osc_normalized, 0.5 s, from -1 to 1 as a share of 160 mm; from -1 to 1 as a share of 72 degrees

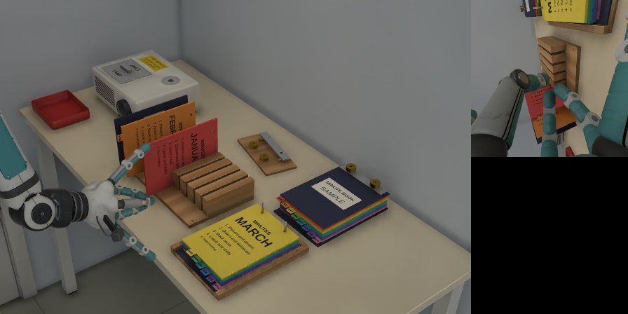R 533 -453 873, 93 -6 -36, -12 87 -47, 13, tips 0 -14 147, 113 -37 129, 8 12 147, -9 12 147, -113 -36 129. Base. Camera -52 -1415 1756, 54 62 -57, 76 -65 1

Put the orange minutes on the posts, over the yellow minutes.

[0.171, 0.696, -0.002, 0.201, 0.003, 0.018, 0.85, 0.000, 0.000, 0.000, 0.000, 0.000, 0.000, 0.000, 0.000, 0.000, 0.000, 0.000, 0.000, 0.000, 0.000, 0.000, 0.000, 0.000, 0.000]
